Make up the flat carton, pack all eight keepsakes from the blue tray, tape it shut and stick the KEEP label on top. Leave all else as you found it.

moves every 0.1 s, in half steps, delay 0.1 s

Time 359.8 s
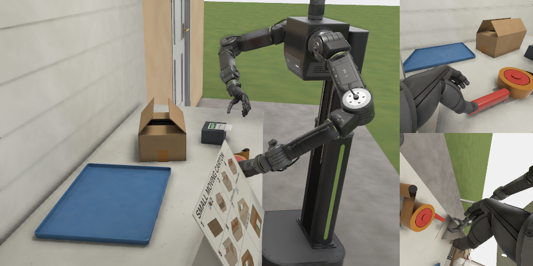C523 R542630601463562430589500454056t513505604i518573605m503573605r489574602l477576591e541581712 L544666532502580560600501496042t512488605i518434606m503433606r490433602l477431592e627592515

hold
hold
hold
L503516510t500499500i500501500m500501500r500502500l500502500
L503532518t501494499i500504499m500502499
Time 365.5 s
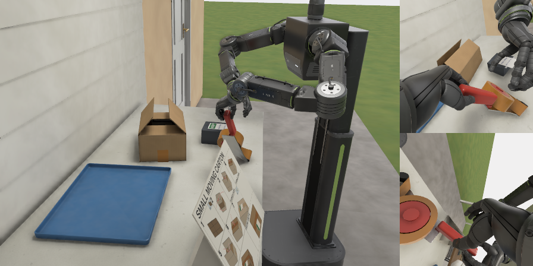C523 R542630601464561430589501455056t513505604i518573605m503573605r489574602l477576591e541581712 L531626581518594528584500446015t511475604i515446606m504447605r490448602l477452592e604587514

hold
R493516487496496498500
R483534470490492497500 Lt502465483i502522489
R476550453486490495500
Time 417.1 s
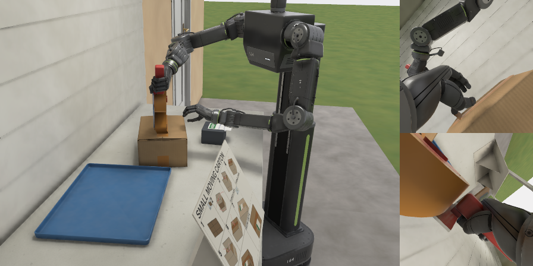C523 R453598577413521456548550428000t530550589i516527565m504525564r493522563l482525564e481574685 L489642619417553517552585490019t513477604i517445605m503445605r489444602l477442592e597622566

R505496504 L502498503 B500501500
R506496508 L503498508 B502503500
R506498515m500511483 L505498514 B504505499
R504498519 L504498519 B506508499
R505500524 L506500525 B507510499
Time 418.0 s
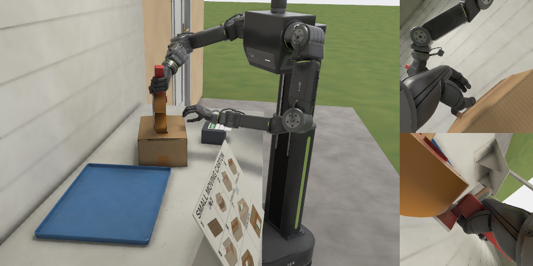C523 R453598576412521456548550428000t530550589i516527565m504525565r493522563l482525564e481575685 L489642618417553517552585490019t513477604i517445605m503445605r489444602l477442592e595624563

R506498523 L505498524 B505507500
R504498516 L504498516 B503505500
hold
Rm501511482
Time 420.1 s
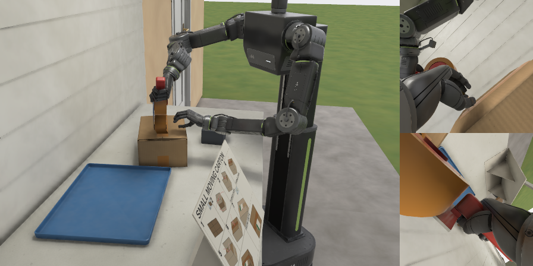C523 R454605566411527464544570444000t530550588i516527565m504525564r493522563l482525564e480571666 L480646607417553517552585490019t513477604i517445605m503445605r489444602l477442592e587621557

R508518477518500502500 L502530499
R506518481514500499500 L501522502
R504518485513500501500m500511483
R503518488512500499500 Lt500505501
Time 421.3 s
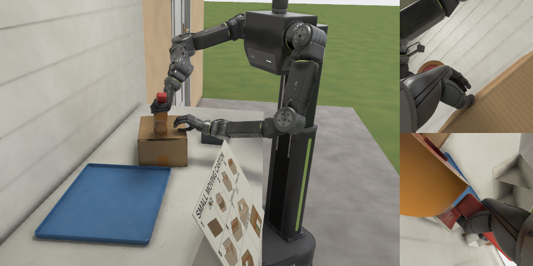C523 R456613559410530468543578455000t530550589i516527565m504525565r493522563l482525564e484571655 L480650606417553516552585490014t513471603i517445605m503445605r489444602l477442592e586621557

Lt499518502
R501496502504500499500m501511482 Lt499519502
Lt499519502
L501506502t499520502
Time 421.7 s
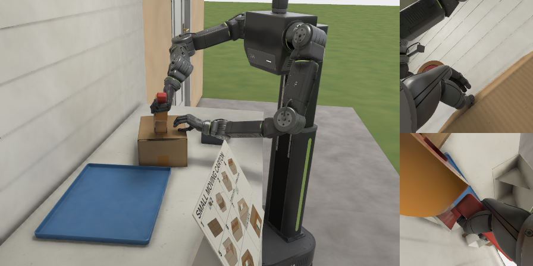C523 R456613559410531468543578455000t530550589i516527565m505525564r493522563l482525564e484571654 L480650606417553516552585490015t513472603i517445605m503445605r489444602l477442592e586621557

Lt499521502
Lt499522502
R500498503 Lt499523502
R498498504m500511482l499507474 Lt499523502
Lt499524502
Ri502511479 Lt499525502
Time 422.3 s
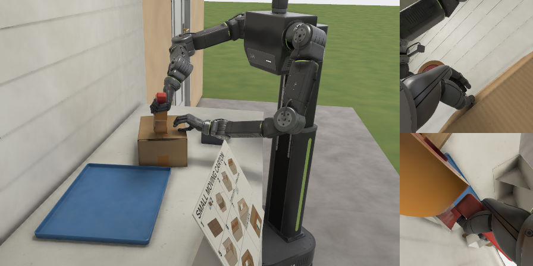C523 R455613559410531468543579455000t530550589i516527565m505525564r493522563l482525564e484571655 L480649606416552516551585490016t513473604i517445605m503445605r489444602l477442592e586621557

Rl500508474 Lt499525501
Lt499526501
Lt499526501
Rt498512493m499511483 Lt499527501
R503502500
R502508496504500499500 Lt499528500
R503516493506500498500
R503520490507500500500 Lt499529500
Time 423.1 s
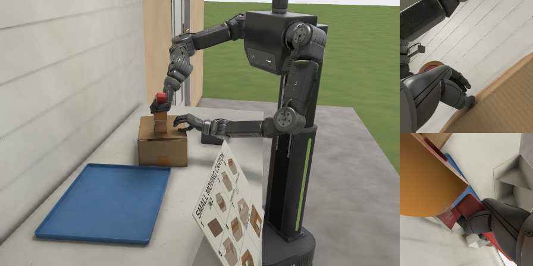C523 R455614559410531468543579456000t530550589i516527565m504525565r493522563l482525564e484571654 L479649606416552516551585490017t513474604i517445605m503445605r489444602l477442592e586621557

R505520489507500500500 Lt498529501
R505520486507500500500 Lt498529501
R503520483507500500500
R502520476m500511482r499512475
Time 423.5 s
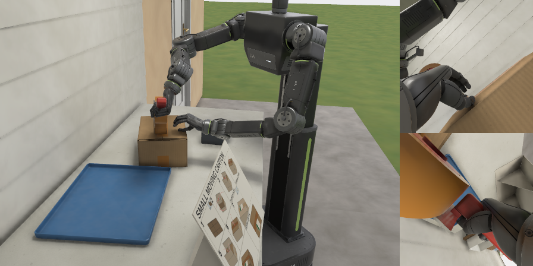C523 R455617557410532470543581459000t530549589i516527565m504525565r493522563l482525564e486572649 L479649606416552516551585490017t513475604i517445605m503445605r489444602l477442592e586621557

R503518473503500500500i502512480 Lt499529500
R503514470501500502500
R504512475500500500500
Rl500507473
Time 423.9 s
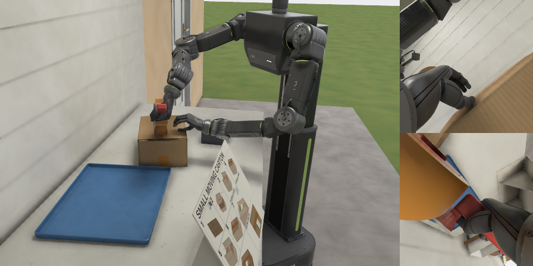C523 R456620553410534471543583464000t530549589i516527565m504525564r493522563l482526564e489572643 L479649606416552516551585490017t513475604i517445605m503445605r489444602l477442592e586621557

Rt499513492m501511482l500508474
Rl500507473 Lt499528500
Rl500508474
Rl500507473
R500500497l500508474 Lt499527500
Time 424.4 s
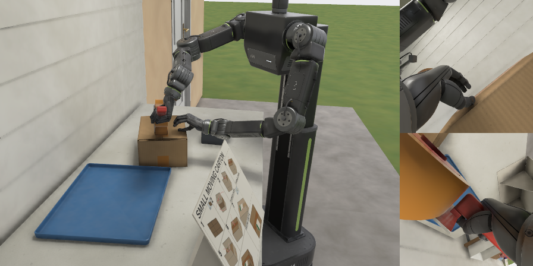C523 R456621551411535472543583465000t530549589i516527565m505525564r493522563l482526564e490572642 L479649606416552516551585490017t513475604i517445605m503445605r489444602l477442592e586621557

R501504487494502502500l499507473
R502506476496502501500l500507474
R503508466497500502500l499507473
R505508462497500502500l500508474
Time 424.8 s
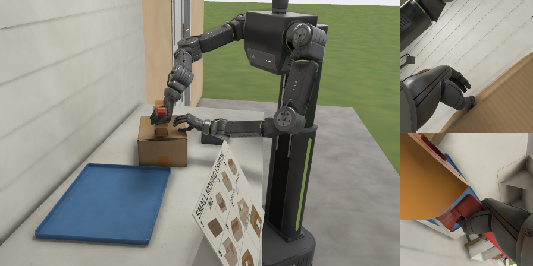C523 R456622548410535473543584466000t530549589i516526565m505525564r493522563l482526564e492572638 L479649606416552516551585490017t513475604i517445605m503445605r489444602l477442592e586621557

R505502462m500511483l500507473
R504496465l500508474
R504490468493500500500l500507473
R502488472l500508474
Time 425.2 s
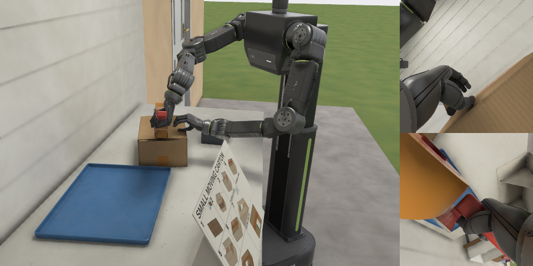C523 R457621542410535473543584467000t530549589i516527565m505525564r493522563l482525564e497572631 L479649606416552516551585490017t513475604i517445605m503445605r489444602l477442592e586621557

R501498474l499507473
R502510479t498512493l500508474
R503520490498500501500l499508473
R503522498m499511483l500508474
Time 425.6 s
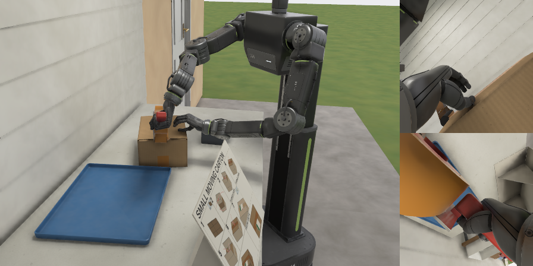C523 R457623538410534472543583464000t530550588i516527565m505525564r493522563l482525564e501573628 L479649606416552516551585490017t513475604i517445605m503445605r489444602l477442592e586621557

R501516504 Lt498528500
hold
hold
Ri502512481
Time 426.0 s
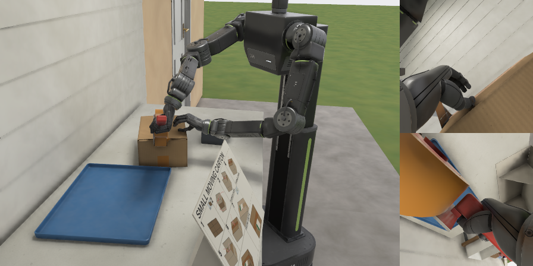C523 R457625538410533472542583464000t530550588i516527565m504525565r493522563l482525564e501574627 L479649606416552516551585490018t513476604i517445605m503445605r489444602l477442592e586621557

R502498503
Lt499526501
Lt499525501
Rm500511483
Rr500512475 Lt499525500
R500500510
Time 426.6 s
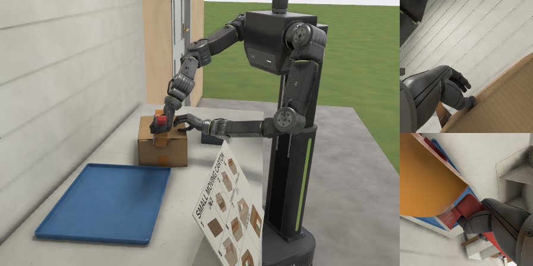C523 R457625538410533472542583464000t530550588i516527565m504525565r493522563l482525564e501574627 L479649606416552516551585490017t513475604i517445605m503445605r489444602l477442592e586621557

R500504520
R500508527
R499508533
R499512533m501511482r499512475 Lt499524501
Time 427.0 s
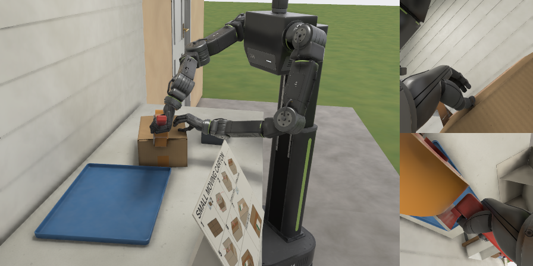C523 R457626541410533471542583463000t530550588i516527565m504525565r493522563l482525564e498575631 L479649606417553516552585490018t513475603i517445605m503445605r489444602l477442592e586621557

R498516531t498511493l499508474
R499524526t498511493
R497528520i501511480 Lt497524501
R498528518507500500500t498511492 Lt497525501
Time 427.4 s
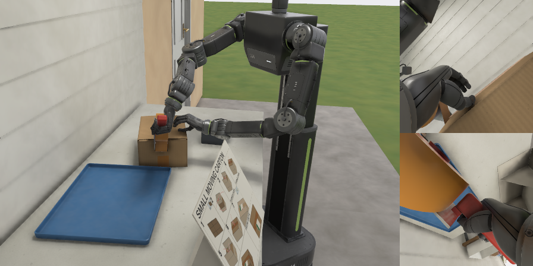C523 R457629543410533471542582461000t530552588i516528565m505525564r493522562l481524563e496577634 L479649606416552516552585491017t514474603i517445605m503445605r489444602l477442592e586621557

R498520521502498499500m500511482
R498504531494498499500e478504538 Lt496526501
R496484542483498497500t498511493m499511482l500509474e461502562
R495470551478500496500e456502579
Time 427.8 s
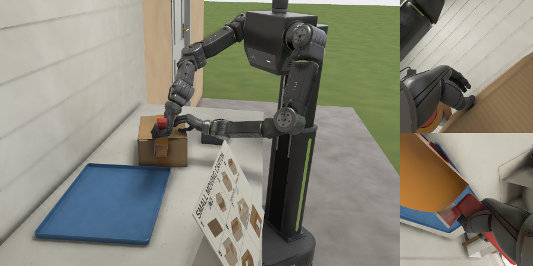C523 R457632546410532469543579456000t530552587i516528565m505525564r493522562l481524563e493579640 L479649606416552517551585491017t514474603i517445605m503445605r489444602l477442592e586621557

R494464554473500497500i502511479e458504585 Lt496526501
R496464550473500497500e466506583 Lt496527501
R497466547476498498500e473508576 Lt496527501
R497476537483498497500r498512475e483504554
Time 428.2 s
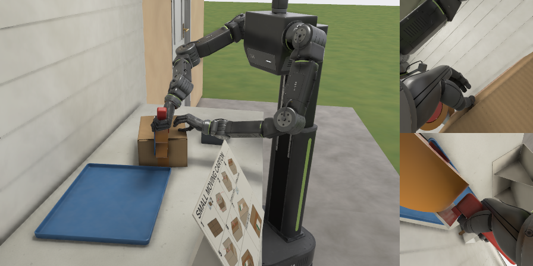C523 R456626553411527464544568442000t530552587i516528565m505525564r493522562l482524563e487581654 L479649606416552517551585491017t513474603i517445605m503445605r489444602l477442592e586621557

Re491500531
Lt496528501
hold
R499502508
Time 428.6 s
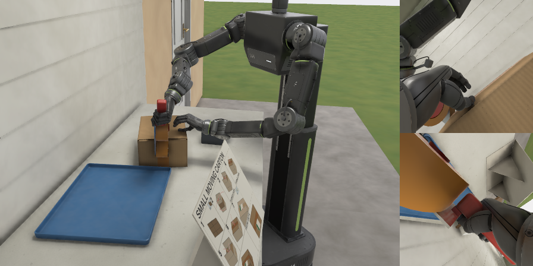C523 R456623555411525462545563436000t530552587i516528565m505525564r493522562l482524563e487582658 L479649606416552517551585491017t513475604i517445605m503445605r489444602l477442592e586621557

Lt495528500
R498502504 Lt495529500
R499502488t498512492r499512476
R501494474i502510478
R502472469504496502500
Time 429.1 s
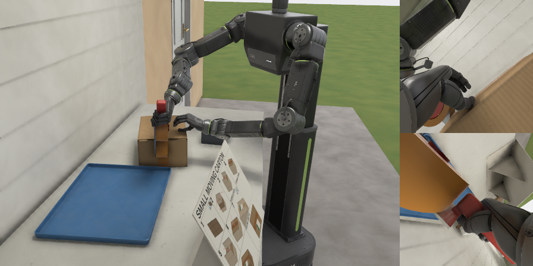C523 R456624554411525462545563437000t530552588i516528565m505525564r493522562l482524563e487582657 L479649607416552517551585491018t512475604i517445605m503445605r489444602l477442592e586621557

R503444473498498501500t498512492 L506508501
R505414489493498500500 L513496501
R501392509489498498500 L526482501t497528500
R501380532486498498500 L544470500t498526500
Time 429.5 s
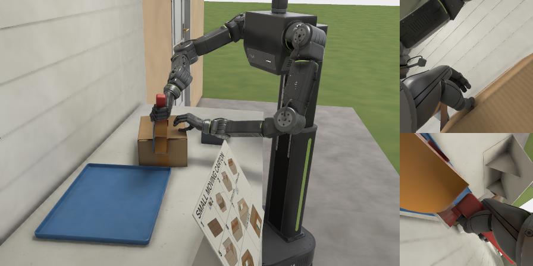C523 R456614551411524460545562436000t530552588i516527565m505525564r493522562l482524563e487579654 L480648607417553517552585490021t511478604i517445605m503445605r489444602l477442592e586621557

R497384554482500498500i501511478 L563466494
R496402580478500496500e471474597 L579468487t500513500
R492420602475500496500e479490618 L585472481t501504500
R490434613473500497500e488496630 L575478481t502483501
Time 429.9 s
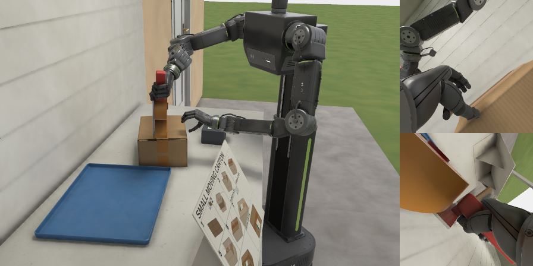C523 R455595562412520457547552428000t530552588i516527565m505525564r493522562l482524563e481573670 L492643604417553516552585490042t510500605i517445605m503445605r489444602l477442592e599621552

R489446611476500498500e497498626 L557484486t502479500
R491456590479500498500e502494602 Lt502481500
R494470566486500498500e505496573 L516494498t501490499
R497482537l500509474e505498541
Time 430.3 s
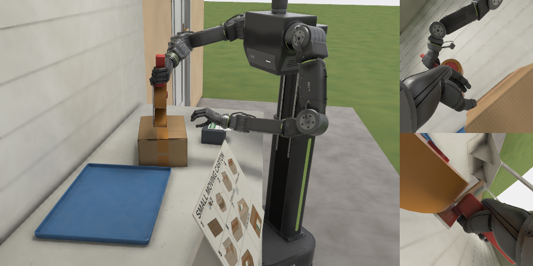C523 R453587577412515455547541422000t530551588i516527565m505525564r493522562l482524563e481573688 L499641603417553516552585490021t512479605i517445605m503445605r489444602l477442592e605619549

Re501496519
hold
hold
hold
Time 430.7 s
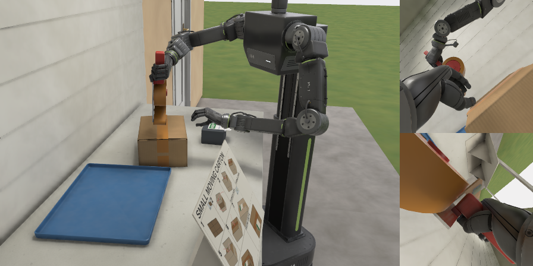C523 R453586579412514454547540422000t530552588i516527565m505525564r493522562l482524563e481573690 L499641603417553516552585490020t512477604i517445605m503445605r489444602l477442592e605619549

Rt498512491
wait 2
R506498501500500500500
Ri502511478
Rt497511493m500511483
hold
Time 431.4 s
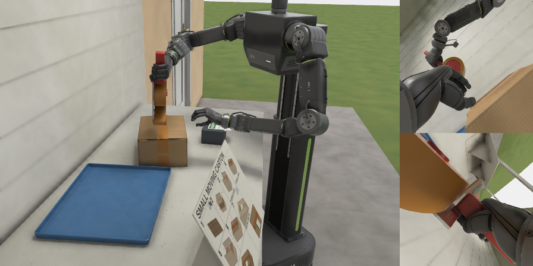C523 R453586579412513454547540421000t530552587i516527565m505525564r493522562l482524563e481573690 L499641603417553516552585490020t512477604i517445605m503445605r489444602l477442592e605619549

hold
Rt498511493 B499501498
B496507488
B492516473
L506498498 B487525456
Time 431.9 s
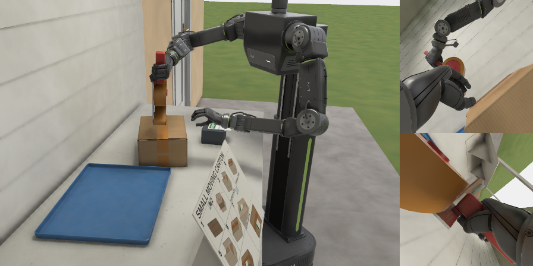C523 R452587582411514456545539420000t530552587i516527565m505525564r493522562l482524563e486573693 L499641604417553518552585489020t512477604i517445605m503445605r489444602l477442592e605619546

Rt498511493 B483533443
B481538435
B481540432
B482538434
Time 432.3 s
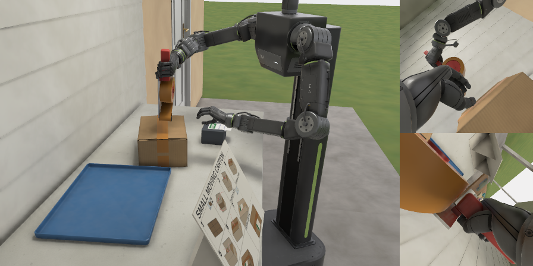C523 R459586597405513472531540414000t530552587i516527565m505525564r493522562l482524563e511573701 L508641611421553532549585480020t512477604i517445605m503445605r489444602l477442592e601619535

B484534442
B487527454
B491517470
Rt498511494 B496507487
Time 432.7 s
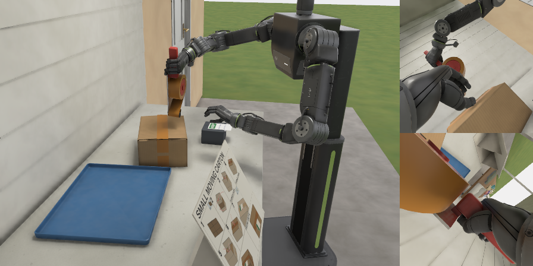C523 R464586608402513486518540410000t530552587i516527565m505525564r493522562l482524563e527573704 L515641615427553543546585473020t512477604i517445605m503445605r489444602l477442592e597619529

hold
hold
hold
Rl499508474
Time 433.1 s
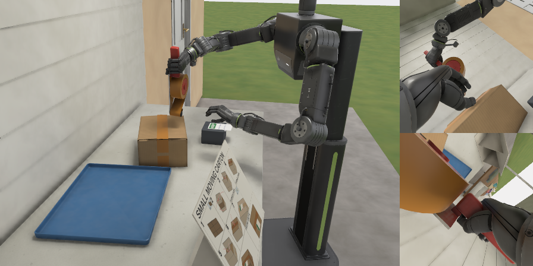C523 R464587611402514489516540410000t530551588i516527565m505525564r493522562l482524563e531573704 L515641616428553545545585472020t512477604i517445605m503445605r489444602l477442592e596619528

Rr499512477
hold
Rt498512492
hold
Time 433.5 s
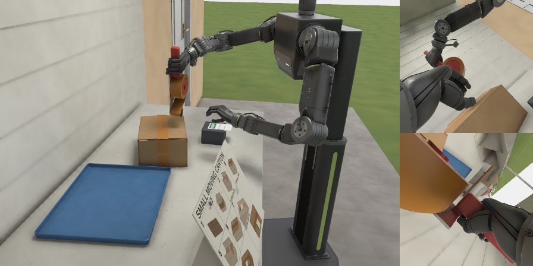C523 R465586610402513489516540410000t530551588i516527565m505525564r493522563l481524563e531573704 L516641616428553545545585472020t512477604i517445605m503445605r489444602l477442592e596619528

Rl500509474
hold
hold
R502494506496504501500 L498486484500496500500
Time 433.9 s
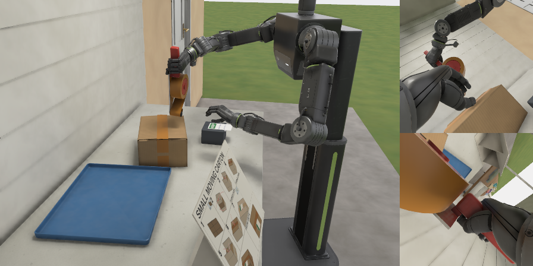C523 R465586610402513488516540410000t531551588i516527565m505525564r493522563l482524563e531573704 L516641616428553545545585472020t512477604i517445605m503445605r489444602l477442592e596619528

R501490514490510503500 L493472466500492500500
R496482532477522509500 L486454443500488500500
R496476550465532513500i501511477 L483444428500484500500
R495470565456540517500 L481436420500482500500
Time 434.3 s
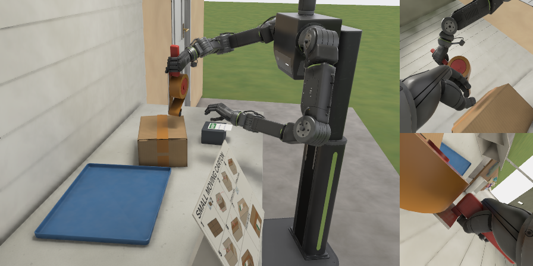C523 R464584615400509497505530405000t531551588i516527565m505525564r493522563l482524563e534579706 L514635608426553541547585475020t512477604i517445605m503445605r489444602l477442592e599617523

R496470577451542518500 L479434416501480502500
R497474588448544517500 L479434416501480502500
R499478597447546519500 L479434416500480503500
R499482604446548517500 L479432416498480501500e498458450
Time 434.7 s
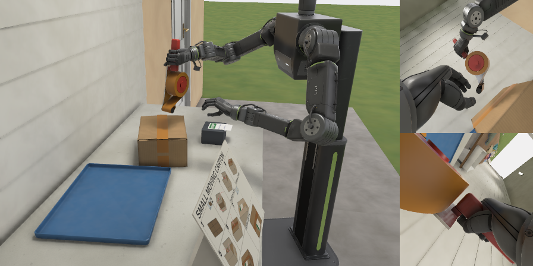C523 R463580629402501520480500402000t531551588i516527565m505525564r493522562l482524563e543592708 L510624594422553532549585480020t512477604i517445605m503445605r489444602l477442592e601612516

R501488610447548516500t497512492 L480434418498482501500
R501496615447548516500 L483444428501484502500
R503502621446548514500 L487456445501488502500
R507510626446550514500i502511478 L493472466501492502500
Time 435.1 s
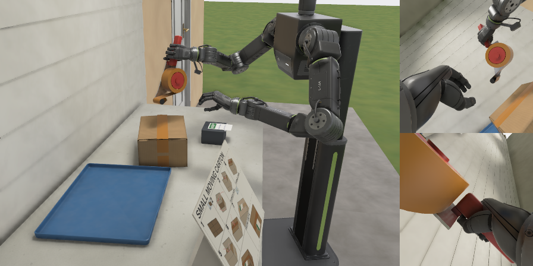C523 R462579649410503544457469415000t530551588i516527565m505525564r493522562l482524563e554603708 L506615581419553525551585485020t512477604i517445605m503445605r489444602l477442592e601605508

R508518630448550513500e556552482
R509528632447550511500e552546480
R510536633447550511500e546540479
R511546635445552510500t498511492e542536477
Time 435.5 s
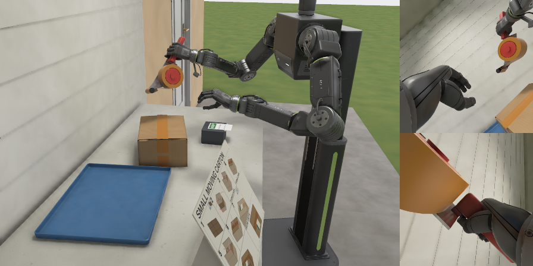C523 R464583671425514564441444442000t530551588i516527565m505525564r493522562l482524563e564611706 L506613579418553524551585486020t512477604i517445605m503445605r489444602l477442592e601604507

R514556635447552509500e537532473
R517566636449554507500e533530471
R520572634449554507500t498511493e528528470
R523580631449554507500e522526469
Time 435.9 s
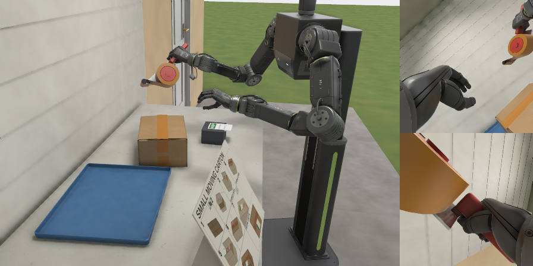C523 R466594694444531577432429480000t530552587i516527565m505525564r493522562l482524563e570616702 L506613579418553524551585486020t512477604i517445605m503445605r489444602l477442592e601604507

R527586626450552506500e516522471
R531594621452552505500t498510494
R534596616452552505500e510526449
R538602611452552502500e505524442
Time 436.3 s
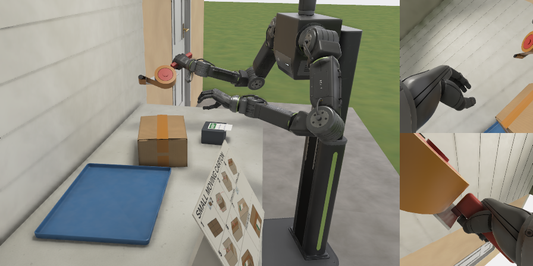C523 R471610716466550579435427518000t530551587i516527565m505525564r493522562l482524563e573619698 L506613579418553524551585486020t512477604i517445605m503445605r489444602l477442592e601604507

R542608603452550502500e499524434 L502498499
R547612597454550501500m499511483e493518439
R551616591456550500500t498510494
R556618585456550500500
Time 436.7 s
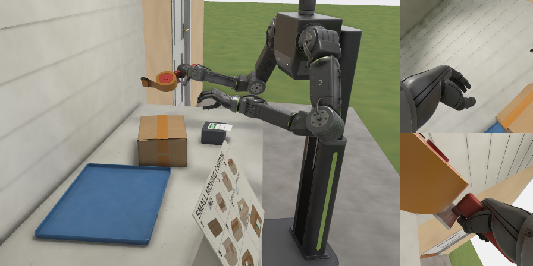C523 R479629733487569571445435553000t530551587i516527565m504525564r493522562l482524563e573623688 L506613579418553524551585486020t512477604i517445605m503445605r489444602l477442592e601604507

R563618580457550499500e478504462
R567618572457548499500e475502466
R567612562460546499500
R556590543467536499500i501511479
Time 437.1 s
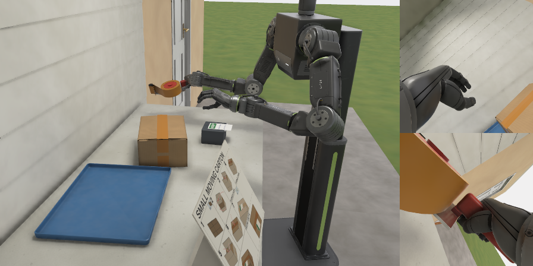C523 R490649746506583555463451579000t530551587i516527565m504525564r493522562l482524563e570623684 L506613579418553524551585486020t512477604i517445605m503445605r489444602l477442592e601604507

R540562528476526500500
R524532512
R511512505491508501500
Rm500511483
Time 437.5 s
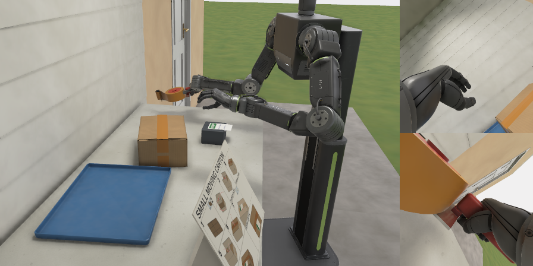C523 R495658749513588545472459587000t530551587i516527565m504525564r493522562l482524563e568622684 L506613579418553524551585486020t512477604i517445605m503445605r489444602l477442592e601604507

hold
Ri502511479
R502496499498498504500
hold
